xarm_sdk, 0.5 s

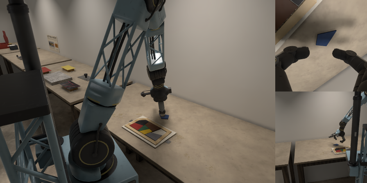R 548 290 80, 28 19 -94, 46 84 30, 48, tips 0 -37 158, 30 125 157, 0 35 160, -30 125 157. Base. Camera -39 -551 641, 42 82 -40, 88 -47 -3
arm.set_servo_cartesian([547.8, 289.6, 79.9, 162.2, 8.5, 148.7])
arm.set_gripper_position(271)
arm.move_thumb(0.0, -36.9, 157.9)
arm.move_index(30.3, 124.7, 157.0)
arm.move_middle(0.0, 34.9, 160.5)
arm.move_ring(-30.3, 124.7, 156.7)
base.move(0.0, 0.0, 0.0)

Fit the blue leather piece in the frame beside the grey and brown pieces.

arm.set_servo_cartesian([560.1, 294.2, 74.1, 159.2, 4.6, 133.3])
arm.move_thumb(0.0, -37.2, 158.0)
arm.move_index(30.3, 124.7, 157.2)
arm.move_middle(0.0, 35.0, 160.4)
arm.move_ring(-30.3, 124.7, 157.1)
